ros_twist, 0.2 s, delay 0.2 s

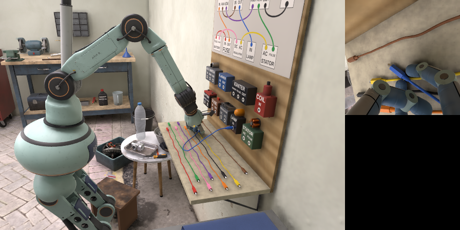R 576 77 16, 37 41 -83, -57 -60 -56, 24, tips 0 28 103, 15 6 145, -15 6 146. Base. Camera 329 -1035 547, 9 92 -37, 100 -9 1

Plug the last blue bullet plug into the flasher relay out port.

twist: {linear: {x: 0.000, y: 0.000, z: 0.000}, angular: {x: 0.00, y: 0.00, z: 0.00}}
gripper: {position: 0.034}
thumb: {thumb_x: 0.000, thumb_y: 0.000, thumb_z: 0.000}
index: {index_x: 0.004, index_y: 0.025, index_z: 0.006}
middle: {middle_x: -0.003, middle_y: 0.026, middle_z: 0.007}
cmd_vel: {linear: {x: 0.000, y: 0.000}, angular: {z: 0.00}}
